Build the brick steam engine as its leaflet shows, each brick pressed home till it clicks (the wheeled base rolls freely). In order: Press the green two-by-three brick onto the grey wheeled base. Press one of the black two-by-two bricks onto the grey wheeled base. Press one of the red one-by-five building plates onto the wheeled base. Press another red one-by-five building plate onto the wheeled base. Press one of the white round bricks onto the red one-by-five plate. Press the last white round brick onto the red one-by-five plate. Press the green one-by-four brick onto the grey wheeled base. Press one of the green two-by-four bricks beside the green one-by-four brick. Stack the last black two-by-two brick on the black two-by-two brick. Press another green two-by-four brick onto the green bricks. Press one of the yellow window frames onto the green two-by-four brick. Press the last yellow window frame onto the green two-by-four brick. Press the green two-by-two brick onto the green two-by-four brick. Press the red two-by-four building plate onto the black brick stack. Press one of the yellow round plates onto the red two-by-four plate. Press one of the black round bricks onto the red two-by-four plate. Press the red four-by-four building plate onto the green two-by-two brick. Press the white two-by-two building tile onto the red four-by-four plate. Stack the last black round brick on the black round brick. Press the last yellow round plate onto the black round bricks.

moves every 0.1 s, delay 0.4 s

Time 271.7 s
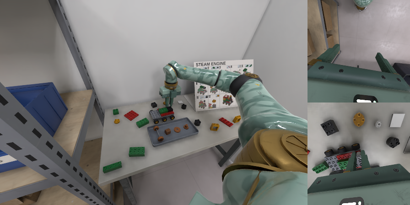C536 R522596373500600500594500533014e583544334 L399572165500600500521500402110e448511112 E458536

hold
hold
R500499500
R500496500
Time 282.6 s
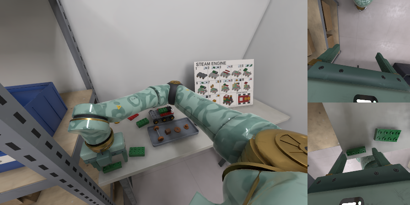C536 R463599291500600500595500532077e519552336 L399572165500600500521500402110e448511112 E458536

R499505500
R500505500
R500505500
R500505500
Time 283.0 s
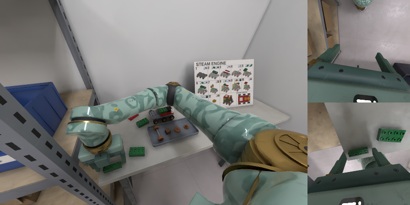C536 R461600291500600500595500532077e518553335 L399572165500600500521500402110e448511112 E458536

R500505500
R500505500
R500504500
hold
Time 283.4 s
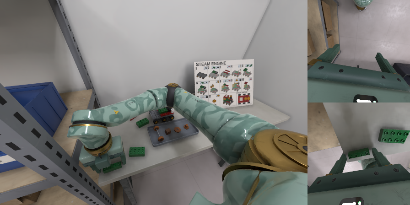C536 R461603291500600500595500532077e518554335 L399572165500600500521500402110e448511112 E458536

hold
R501499499500500500460
R501499499500500500460
R500499500500500500460
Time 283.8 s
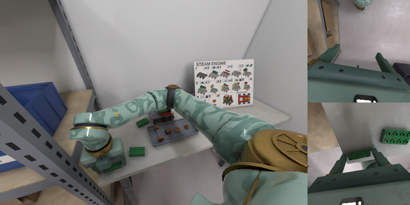C536 R461605291500600500595500532077e518556335 L399572165500600500521500402110e448511112 E458536

R500500500500500500490
R500500500500500500490
R501500500500500500490
hold
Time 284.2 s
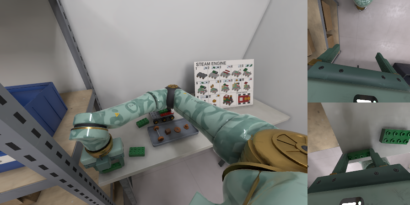C536 R461605291500600500595500531062e518556335 L399572165500600500521500402110e448511112 E458536

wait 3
R500495499
R501490501500499500500
R504484506500495500500
R509481514500491500500
R516482525500485500500
R522484534500480500500
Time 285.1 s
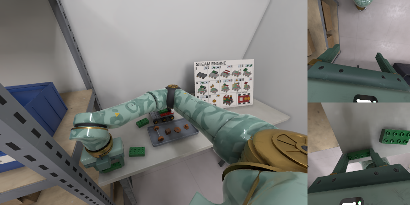C536 R461604291500600500595500531062e518555335 L399572165500600500521500402110e448511112 E458536

R525487538500476500500
R526490539500474500500
R526491539500472500500
R525492538500472500500
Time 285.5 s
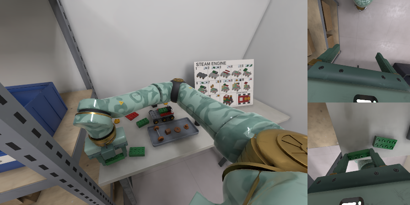C536 R465597297500600500590500544062e524549338 L400572165500600500521500402110e448511112 E458536

R525492538500471500500
R524492538500471499500
R524491538500471499500
R524491538500471500500
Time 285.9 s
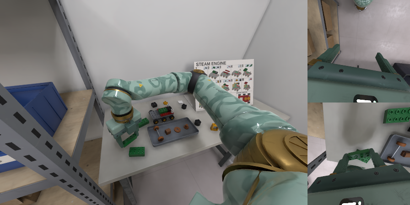C536 R474593312500600500571500571062e542542342 L399572165500600500521500402110e448511112 E458536

R525491539500471500500
R526492539501472500500
R526493540501474500500
R525496538500476500500
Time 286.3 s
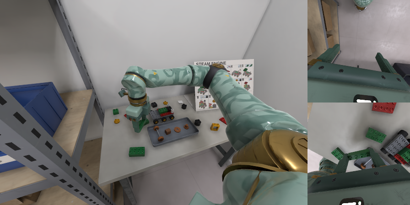C536 R486589330500600499530500596062e557537341 L399572165500600500521500402110e448511112 E458536

R521502533500481500500
R516508525501486500500
R509512513501492500500
R504511505
